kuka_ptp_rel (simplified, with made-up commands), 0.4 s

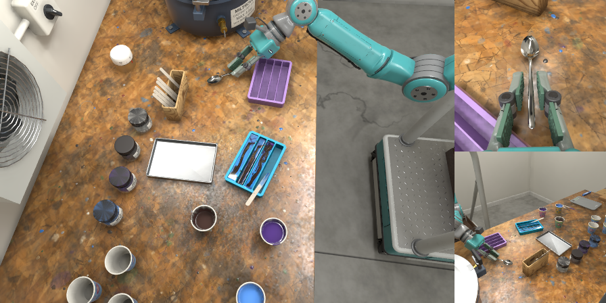R joints 13 36 79 37 -74 139, 1118 -58 22, 70 42 -57, 51 -86 0, 17. Camera 1029 523 719, 10 -41 -91, -99 -13 -5

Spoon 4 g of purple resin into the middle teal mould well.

PTP_REL {A1 -0.01, A2 -0.05, A3 -0.47, A4 0.10, A5 0.41, A6 -0.31}
GRIP(7.0)
